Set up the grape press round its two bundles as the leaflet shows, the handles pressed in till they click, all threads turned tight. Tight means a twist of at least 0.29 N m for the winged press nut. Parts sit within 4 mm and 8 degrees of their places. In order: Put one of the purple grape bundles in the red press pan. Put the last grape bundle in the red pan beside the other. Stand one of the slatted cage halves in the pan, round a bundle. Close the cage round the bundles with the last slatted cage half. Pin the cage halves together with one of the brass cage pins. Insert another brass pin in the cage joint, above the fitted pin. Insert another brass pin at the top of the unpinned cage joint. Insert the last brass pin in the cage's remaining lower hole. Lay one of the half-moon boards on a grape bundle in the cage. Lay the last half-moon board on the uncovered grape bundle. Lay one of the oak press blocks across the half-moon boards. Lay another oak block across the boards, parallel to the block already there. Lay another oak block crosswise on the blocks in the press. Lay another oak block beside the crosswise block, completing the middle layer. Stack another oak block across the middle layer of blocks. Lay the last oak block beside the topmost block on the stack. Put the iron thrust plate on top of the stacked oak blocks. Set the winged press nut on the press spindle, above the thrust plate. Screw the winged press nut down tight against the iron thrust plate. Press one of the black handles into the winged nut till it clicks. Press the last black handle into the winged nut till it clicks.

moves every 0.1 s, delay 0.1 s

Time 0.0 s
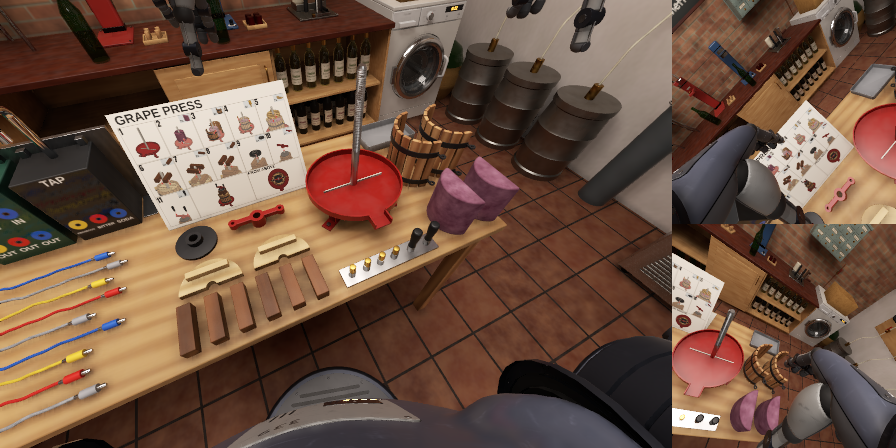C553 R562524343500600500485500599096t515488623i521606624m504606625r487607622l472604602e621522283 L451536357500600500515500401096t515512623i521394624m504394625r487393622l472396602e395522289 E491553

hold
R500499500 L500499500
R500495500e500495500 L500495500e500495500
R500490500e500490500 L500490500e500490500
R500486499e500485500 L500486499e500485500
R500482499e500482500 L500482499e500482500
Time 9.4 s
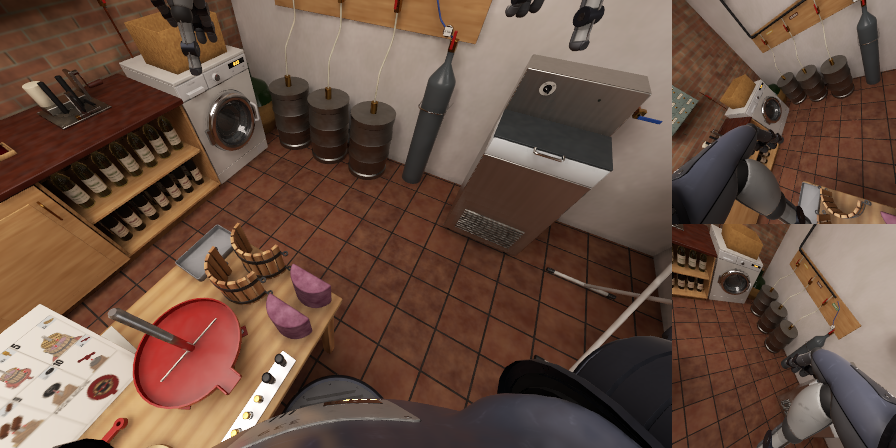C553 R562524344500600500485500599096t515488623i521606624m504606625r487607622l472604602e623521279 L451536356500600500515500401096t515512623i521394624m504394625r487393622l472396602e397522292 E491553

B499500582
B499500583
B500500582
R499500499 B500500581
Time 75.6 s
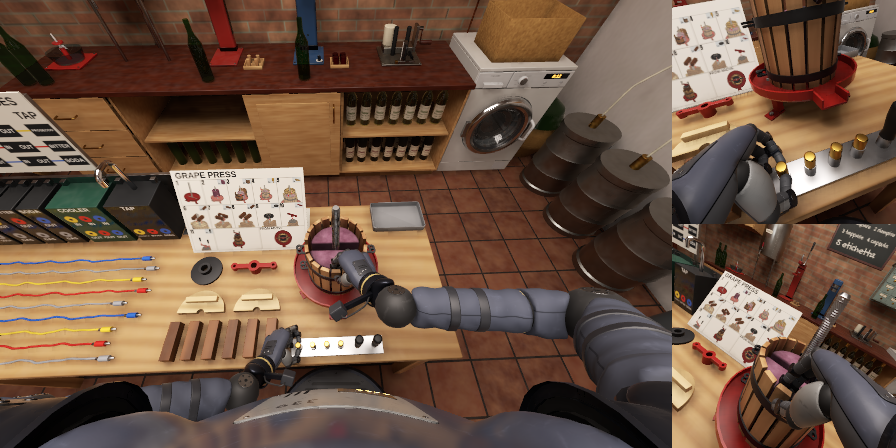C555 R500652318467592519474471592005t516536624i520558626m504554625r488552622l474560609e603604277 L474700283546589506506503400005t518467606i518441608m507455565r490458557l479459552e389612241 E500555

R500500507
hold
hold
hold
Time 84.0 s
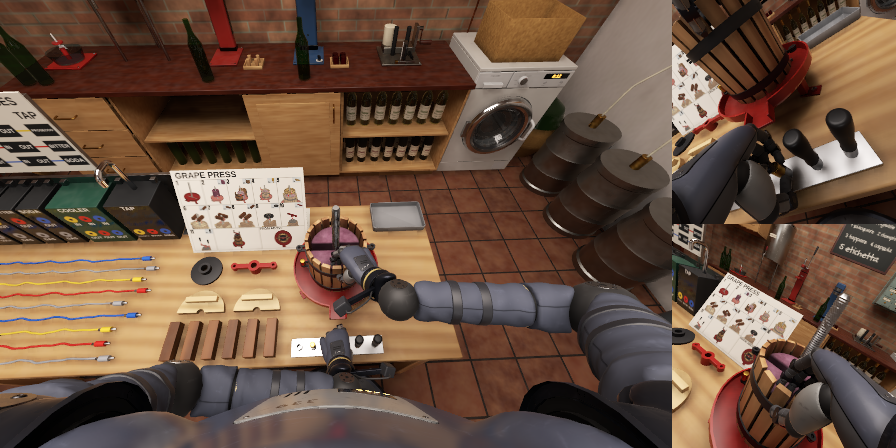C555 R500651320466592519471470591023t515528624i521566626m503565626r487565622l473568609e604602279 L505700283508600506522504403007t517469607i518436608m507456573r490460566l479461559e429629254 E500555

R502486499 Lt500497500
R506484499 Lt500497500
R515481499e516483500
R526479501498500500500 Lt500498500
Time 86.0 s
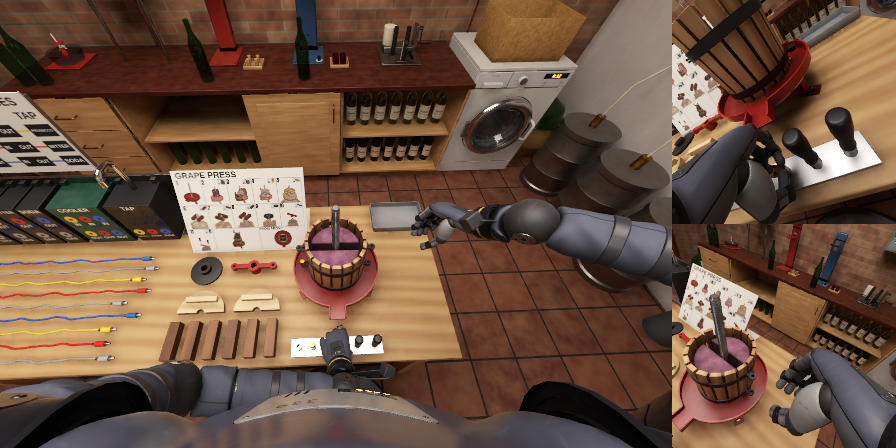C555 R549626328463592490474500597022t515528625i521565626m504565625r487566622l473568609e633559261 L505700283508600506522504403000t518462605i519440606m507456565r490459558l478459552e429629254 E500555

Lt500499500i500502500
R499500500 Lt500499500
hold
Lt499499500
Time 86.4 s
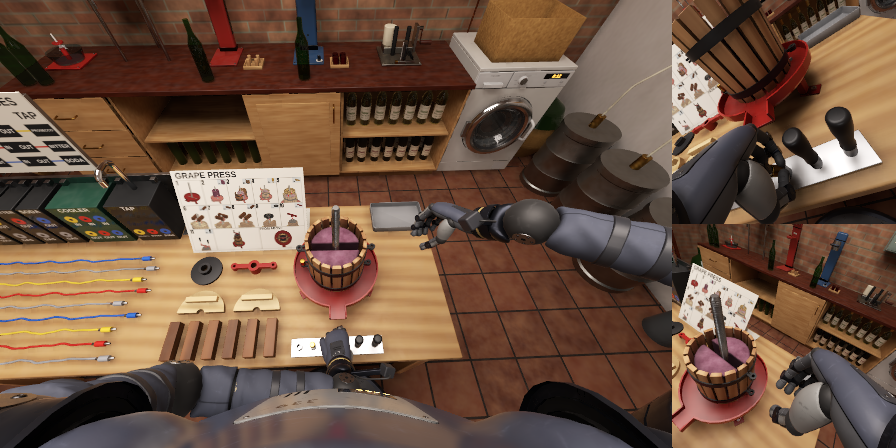C555 R549627328463592490474500597022t515528625i521565626m504565625r487566622l473568609e633559261 L505700283508600506522504403000t518461605i519442606m507456565r490458557l478459552e429629254 E500555

Lt499498500i500502500
hold
hold
Rt500499500i500503501m500499499 Lt500499500i500502500
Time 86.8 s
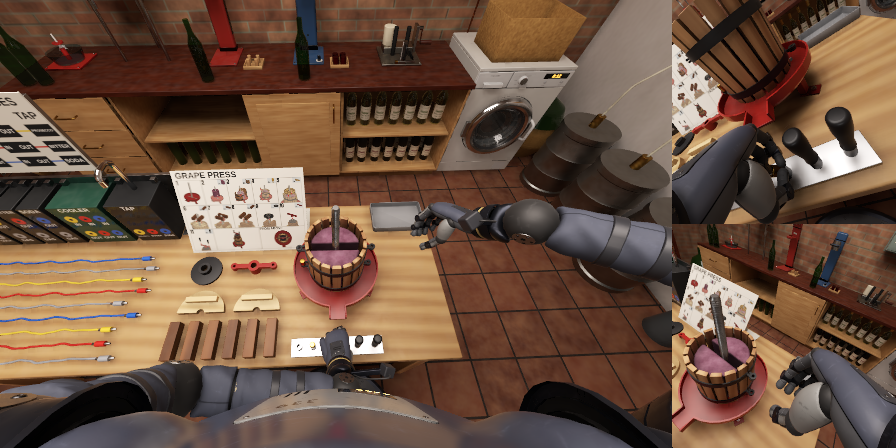C555 R549627328463592490474500597022t515528625i521565626m504565625r487566622l473568609e633559261 L504700283508600506522504403000t517460605i519443607m507456565r490458557l478459552e429629254 E500555

Rt500490501i499514502m500490492r501494496l500498500
Rt500475501i497528501m501479474r502480482l503485494 Lt500499500
Rt500468499i495532498m502480459r502473461l507472476 Lt500498500i500502500
Rt500471497i495526496m502491462r501483458l506475459
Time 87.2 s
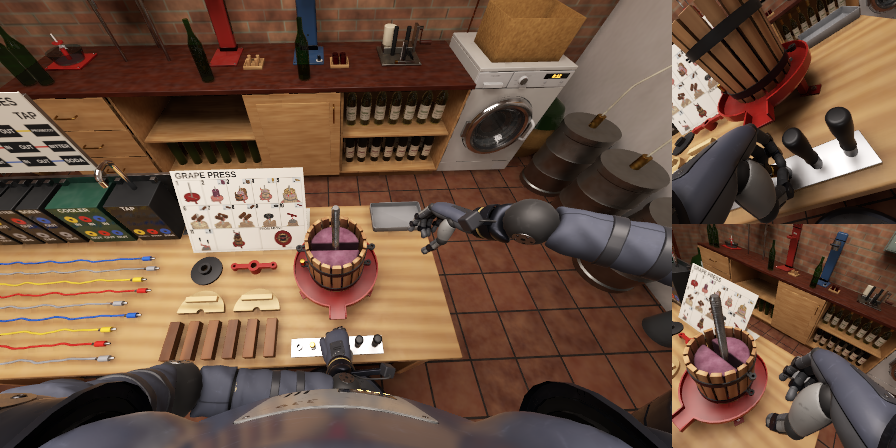C555 R549627328463592490474500597040t515512626i519586628m505547606r489550609l475557605e633559261 L504700283508600506522504403000t517459605i519444607m507456565r490458557l478459552e429629254 E500555

Rt500482497m501499481r501496467l502490461 Li500502499
Rm500500494r500502484l500500477 Lt500498499i500502499
Rm500501496r500502494l500501494
Rt500502500i500499500r500500497l500500497
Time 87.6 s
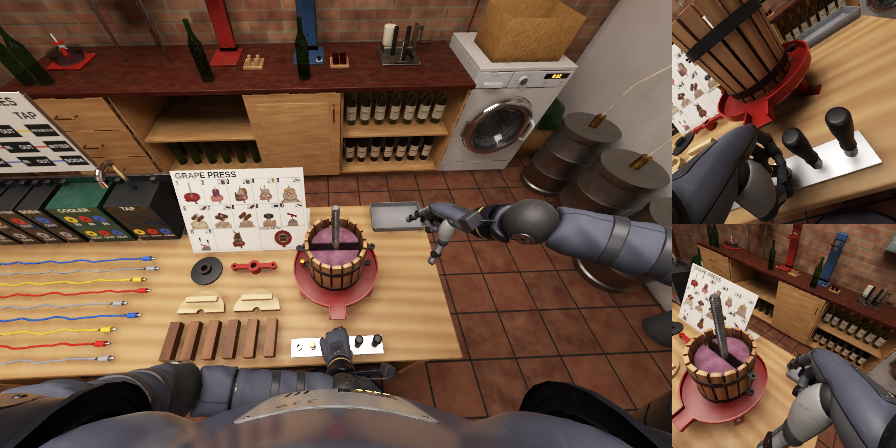C555 R549626328463592490474500597071t515488623i515606624m506542578r490540568l479539562e633559261 L504700283508600506522504403000t518458605i519445607m507456565r490458557l478459552e429629254 E500555

Rt500514502i500491502 L499496500
Rt500516500i500484501 L499490500
Rt500514495i500484496 L500478500e494498506
Rt500511489i500488491 L500464500t501500500i500501500r500500501e492497508
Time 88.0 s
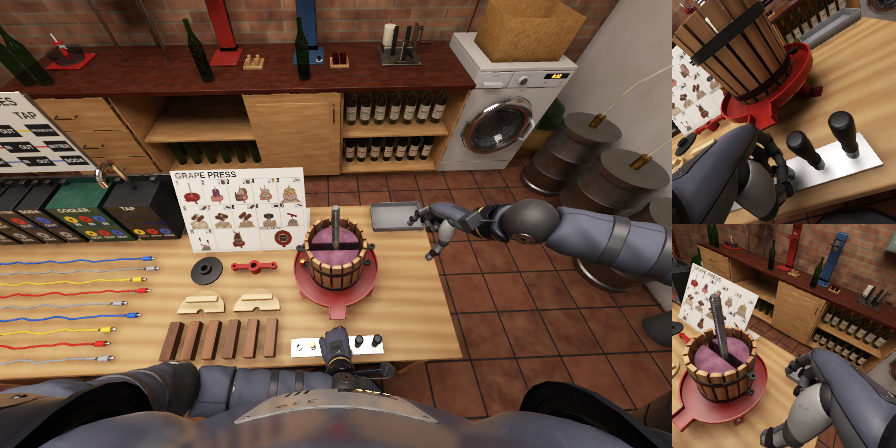C555 R549626328463592490474500597051t515502624i515592625m506544574r490540566l478539560e633559261 L504697283507600506522504403000t517457605i519445607m507456565r490458557l478459552e428629254 E500555

Rt501511484i501488483 L494458505500501500500m500500501l501501501e486494509
Rt501510487i501490487 L485457513500503500500t500499500i500502500e478491512
Rt501513493i501491493 L474462520500504500500i500502499e468487516
Rt501510498i501491499 L466468526500504500500t500498499m500500499r499500499l500499500e462482517
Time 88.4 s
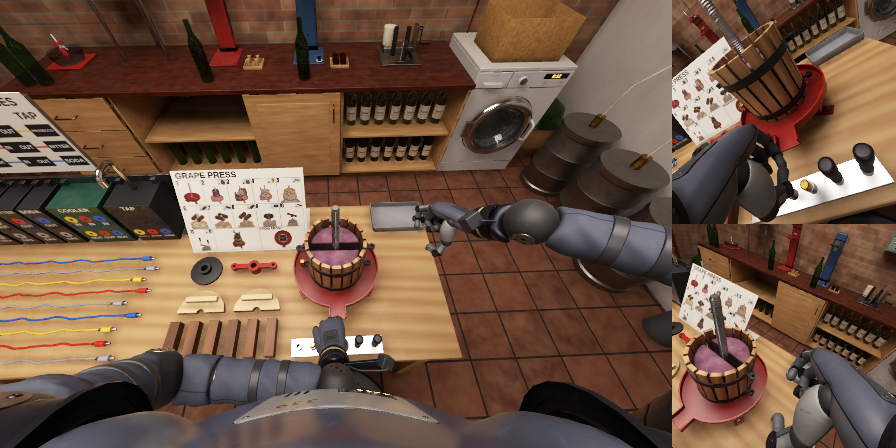C555 R548626328462592490474500597028t516517608i516576608m506544574r490540566l478539560e633559261 L500679286508600506519504402000t518458605i519445607m507456565r490458558l479460553e422626259 E500555

Rt501504500i501495500 L463472530500505500500i500502499l500499499e459476517
Ri500496500 L463473531500505500500t500499500i500501500e459473516
Ri500498500 L466473534500505500500m500500501r500500501l500501501e462471515
Rt500500499 L470473537500505500500m500500502r500500502e466470515
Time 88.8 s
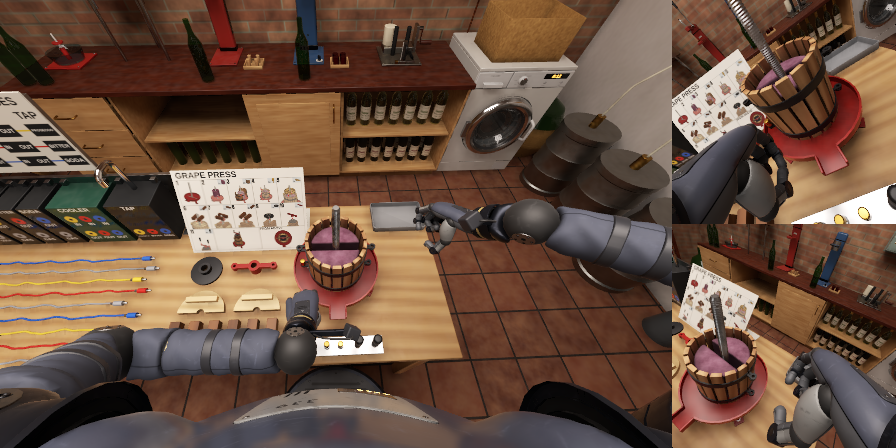C555 R549626328463592490474500597018t517523607i517569608m506544574r490540566l478539560e634559261 L484667299508600505512504401000t518458605i519446607m507456565r490458558l478459552e404617266 E500555

Ri501498499 L475475541499505500500m500500503l501501502e472470516
Rt500503499i501496499m500500498r500501498l501500498 L480477545499506500500e479472518
Rt500501500i500499500m500499500r500501500l501500500 L484478548500506500500r500500501e485474518
Rt500503499i500498499m500500498r500500499l500500499 L487478549500505500500e490476518
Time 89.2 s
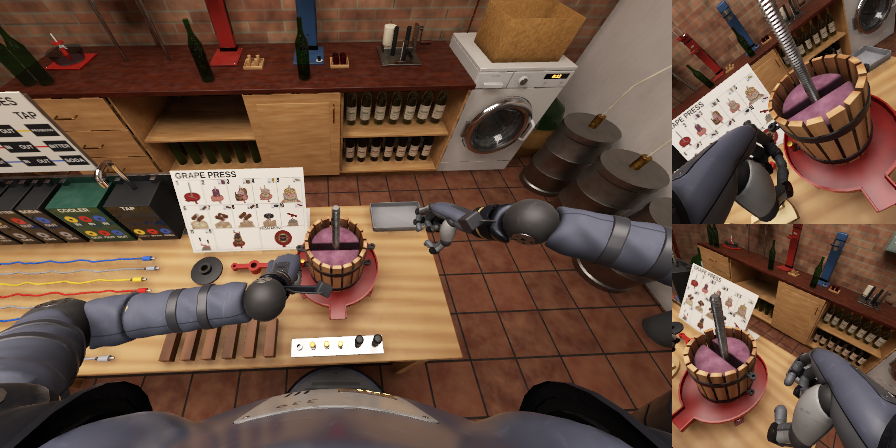C555 R549626328463592490474500597015t517524606i518565607m506544573r490540565l479539559e634559261 L474656318508600504504503400000t517458605i519445607m507456567r490458560l479460554e392604273 E500555

Rt500502500i499502500m500500501r500500501l500500501 L492482546500505500500e495480518
L497489541500505500500e501486517
L501497531e505494513
L505504520501502500500
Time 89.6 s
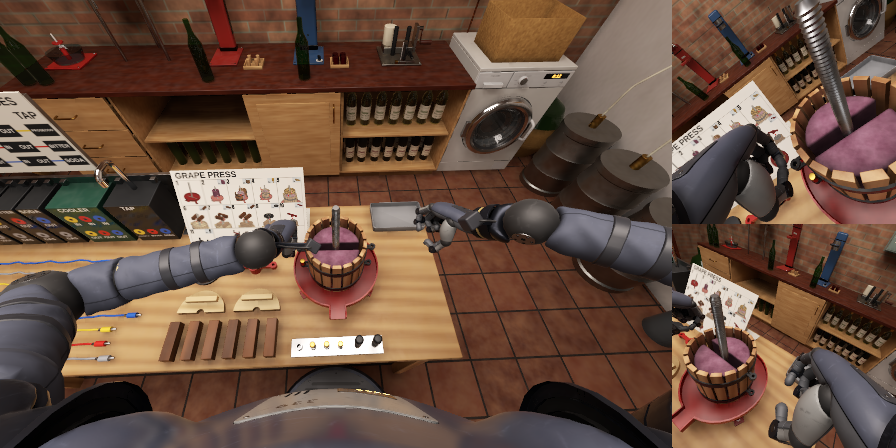C555 R549626328463592490474500597014t517527606i517567607m506544574r490540566l479539560e634559261 L471650337509600503496503400000t517458605i519445607m507456568r490458560l479460554e390595281 E500555

L505505509
L502502503
hold
hold
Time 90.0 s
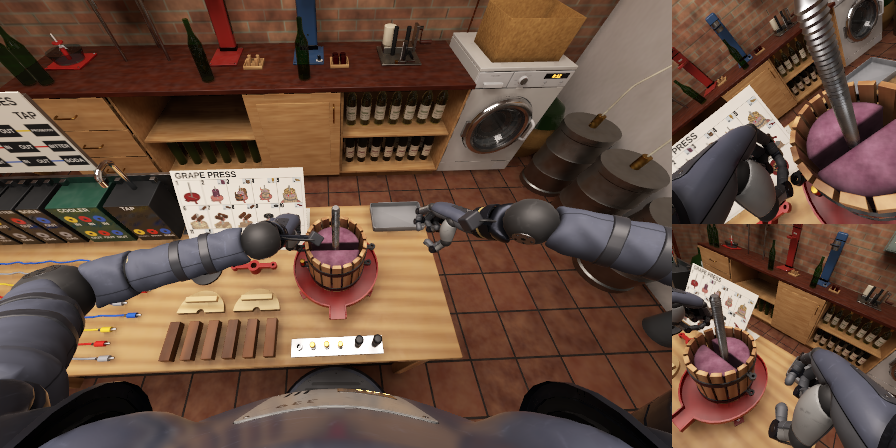C555 R549626328463592490474500597014t517527606i517567607m506544574r490540566l479539560e633559261 L473651341509600503495504400000t517458605i519445607m507456568r490458560l479460554e392596283 E500555

hold
hold
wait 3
L498501494500498500500
L496502486500496500500
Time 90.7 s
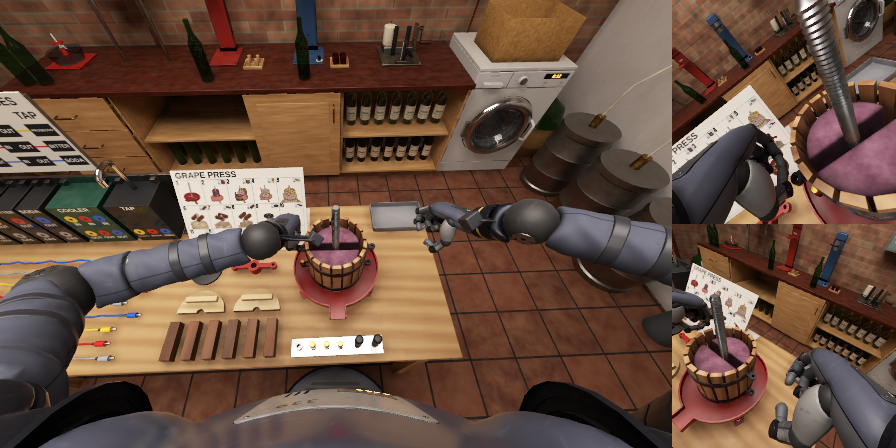C555 R549626328463592490474500597014t517527606i517567607m506544574r490540566l479539560e633559261 L473651340509600503495504400000t517458605i519445607m507456568r490458560l479460554e392596283 E500555

L497505474500495500500
L499509463500494500500
L504514455500494500500t500503501i500498500m500500502r500501501l500500502e500515482
L509518452500495500500t500510502i499492501m499500505r500500502l500501504e505518483
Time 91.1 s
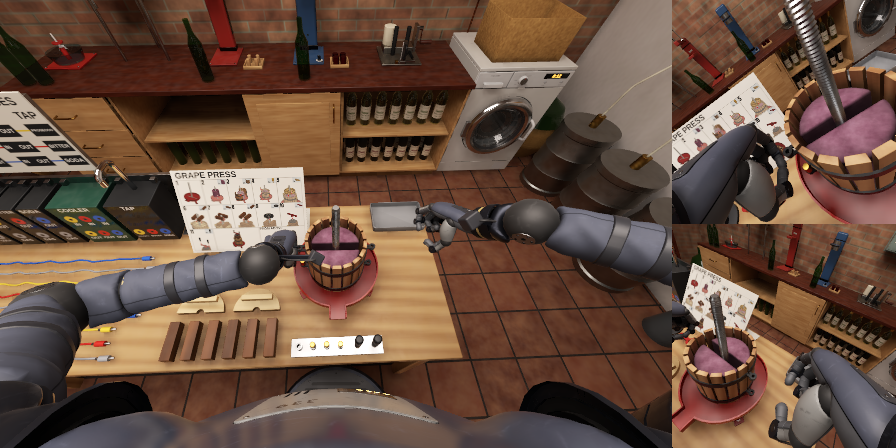C555 R549626328463592490474500597014t517527606i517567607m506544574r490540566l479539560e634559261 L472653330509600504502504400000t517458605i519445607m507456568r490458560l479460554e391599278 E500555

L515522454500495500500t500513501i499488500m499500505r500500502l500501504e512523483
L520525457500495500500t500513500i499490500m500501504r500500502e519526484
L524528461500496500500m500500502r500500502l500500502
L527530464500497500500r500500502
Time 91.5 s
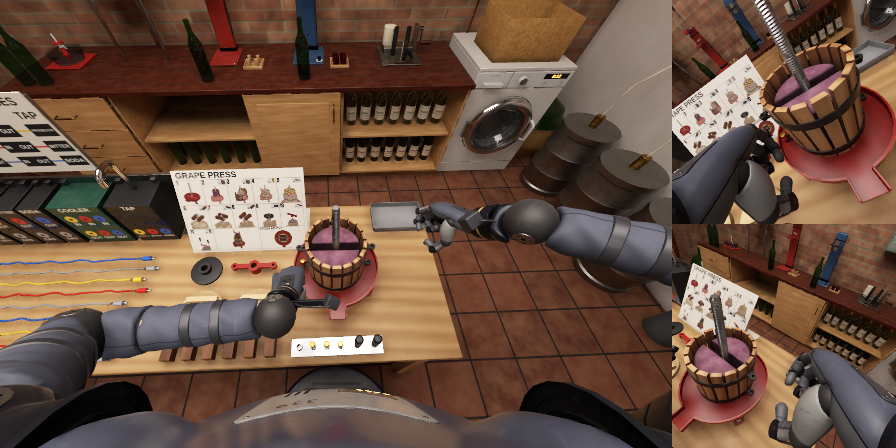C555 R549626328463592490474500597014t517527606i517567607m506544574r490540566l479539560e634559261 L479664308509600505511504401012t517472606i518433608m506457573r490459563l478461559e396609270 E500555

L529530466500497500500t500501500r500500502
L529530467500497500500l501500500e532524485
L528531468500497500500r500501501e532521485
L528531471500497500500r500501501e532519484
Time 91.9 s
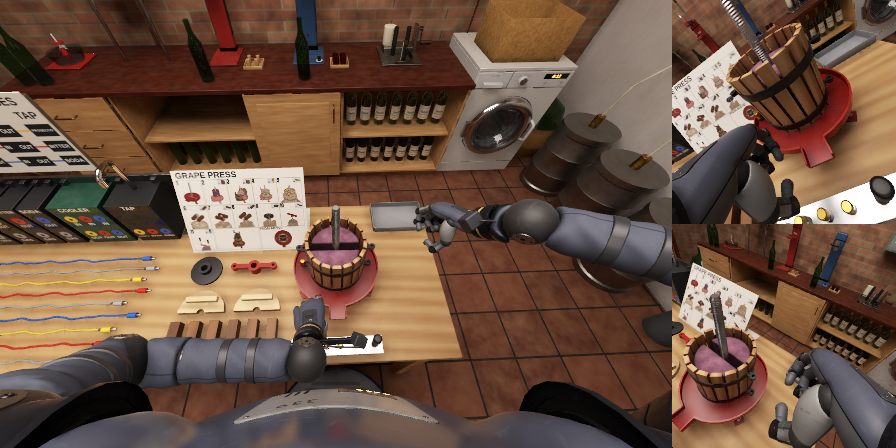C555 R549626328463592490474500597014t517527606i517567607m506544574r490540566l479539560e633559261 L491677293508599506516504401014t517474606i518433608m506456574r490459565l479461560e409620263 E500555

L524531477500497500500e529515486
L518529485500497500500
L512522492499498500500
L507515496499498500500
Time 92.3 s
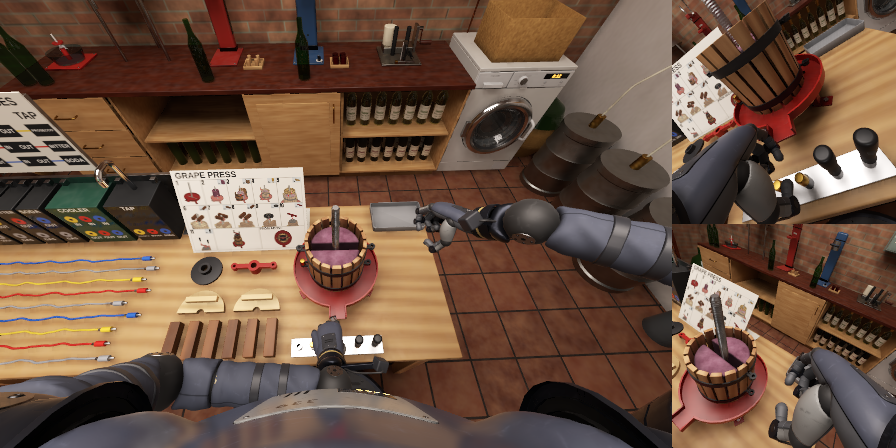C555 R549626328463592490474500597014t517527606i517567607m506544574r490540566l479539560e633559261 L500689285508599506520504402014t517474606i518433608m506456574r490460566l479461560e421627257 E500555

L503508499
R500500500
hold
hold
L499503500
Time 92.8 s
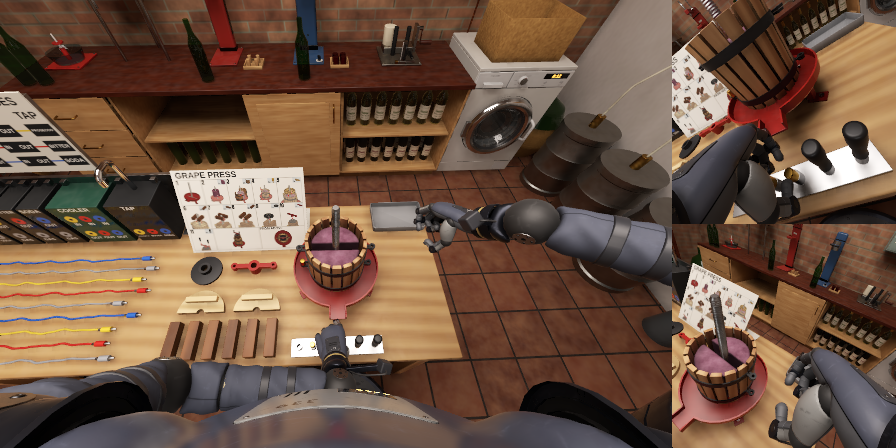C555 R549626328463592490474500597014t517527606i517567607m506544574r490540566l479539560e634559261 L502693284508600505522504402014t517474606i518433608m506456574r490460566l479461560e425628255 E500555

L499507501501500500500
L500511501
L500514500t500496500i500504500
L500512500t500495500i500505500
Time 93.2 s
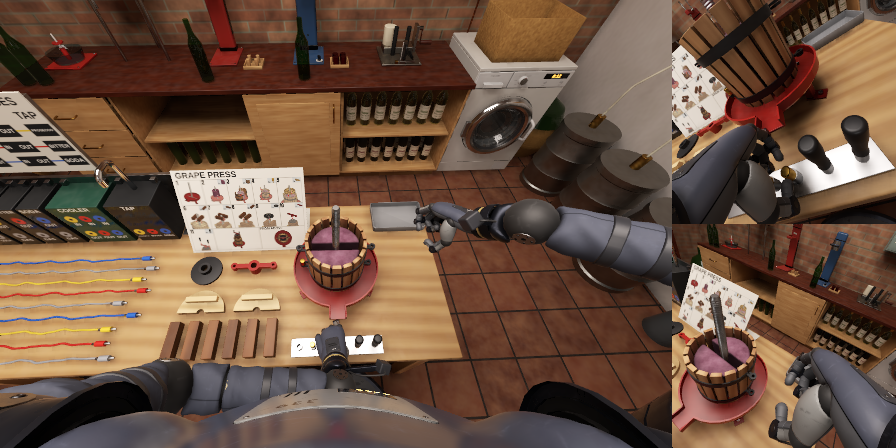C555 R549626328463592490474500597014t517527606i517567607m506544574r490540566l479539560e634559261 L502697284508600506522504402014t517474606i518433608m506456574r490460566l479461560e425628255 E500555

L500508500i500505500
L500504500i501505500
Lt500498500i501505500
Lt500498500i501505500
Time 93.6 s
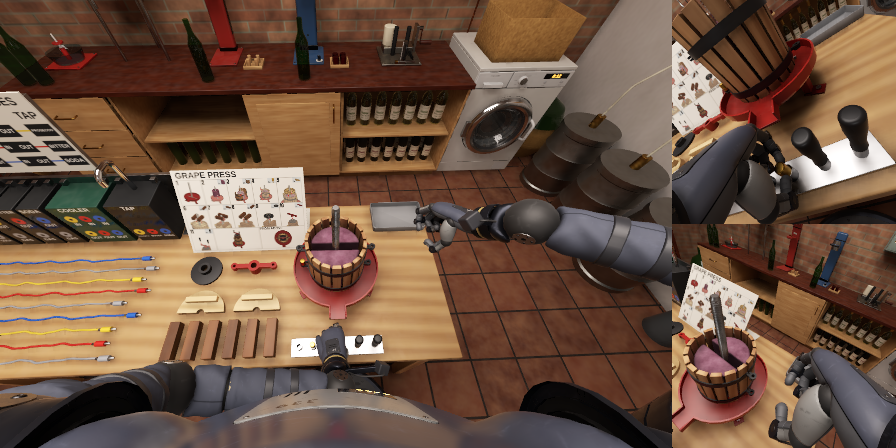C555 R549626328463592490474500597014t517527606i517567607m506544574r490540566l479539560e633559261 L502700284508599506522504402006t517469606i518439608m506456574r490460566l479461560e426629254 E500555

Lt500499500i500501500
Lt500500499i500502499r500500499l500500499
Lt500498498i500503497m500500497r500500497l500500497
hold
Lt501496498i501505498m500500497r500500497l501500497
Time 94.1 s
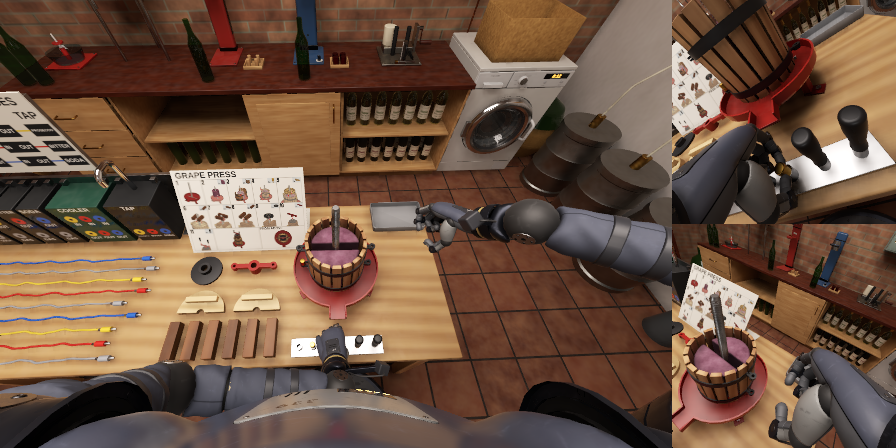C555 R549626328463592490474500597014t517527606i517567607m506544574r490540566l479539560e633559261 L502700284508599506522504402004t517468606i518441607m506456572r490460564l479461558e426629254 E500555

Lt501497499m500500497r500500497
Lm500500497l501499498
L500499500t500497499m500500497r500500497l500499498
L500493500m500500497l500499498e498498504
